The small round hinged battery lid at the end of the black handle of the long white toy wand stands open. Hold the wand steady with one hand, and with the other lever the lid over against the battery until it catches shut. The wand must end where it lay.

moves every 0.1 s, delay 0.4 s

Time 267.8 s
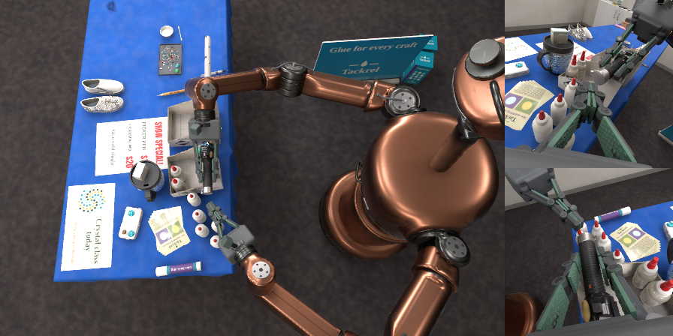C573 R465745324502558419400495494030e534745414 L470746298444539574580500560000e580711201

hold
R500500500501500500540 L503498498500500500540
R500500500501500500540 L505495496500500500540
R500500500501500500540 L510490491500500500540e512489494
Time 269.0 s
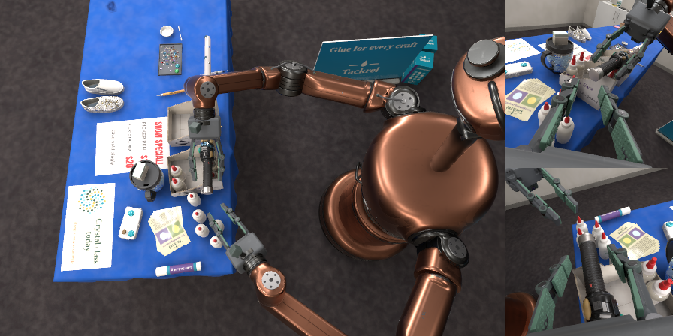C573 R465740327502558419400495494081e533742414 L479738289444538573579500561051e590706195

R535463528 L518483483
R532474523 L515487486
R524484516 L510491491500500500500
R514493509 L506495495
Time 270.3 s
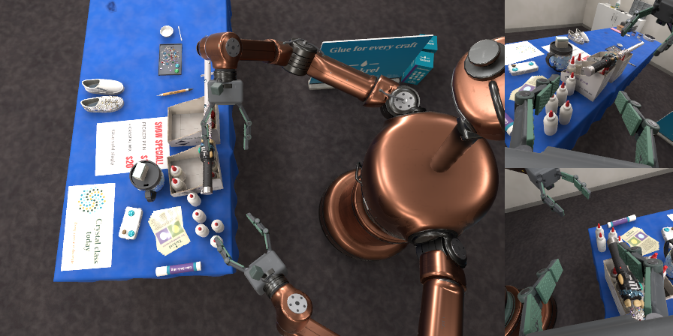C573 R481718341502558419400495494100e539734429 L489728280444539573580500561100e603703188

hold
hold
hold
hold
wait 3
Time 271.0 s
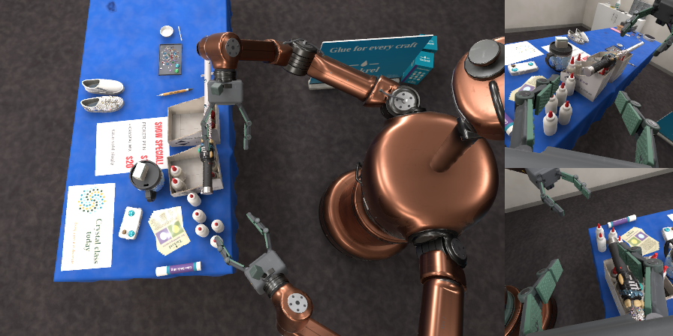C573 R481718341502558419400495494100e539734428 L489728280444539573580500561100e603703188

hold
hold
hold
hold
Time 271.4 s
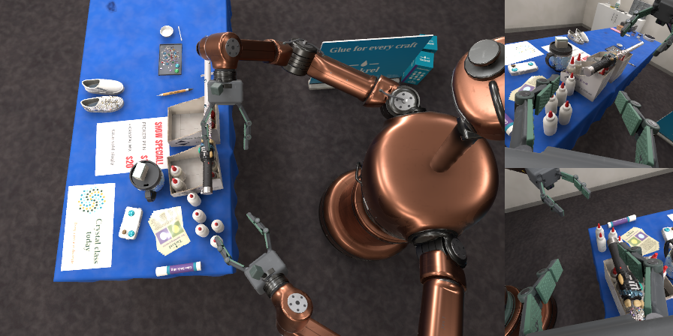C573 R481718341502558419400495494100e539734428 L489728280444539573580500561100e603703188

hold
hold
hold
hold
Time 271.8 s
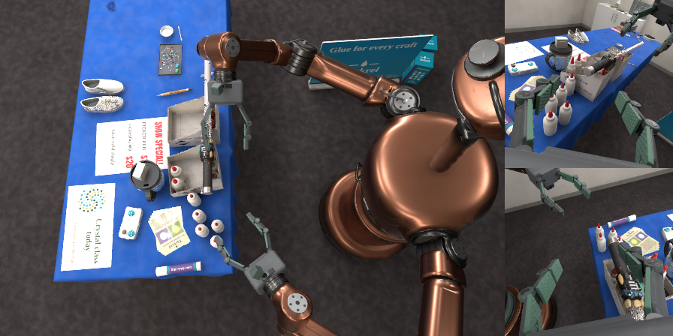C573 R481718341502558419400495494100e539734428 L489728280444539573580500561100e603703188

done
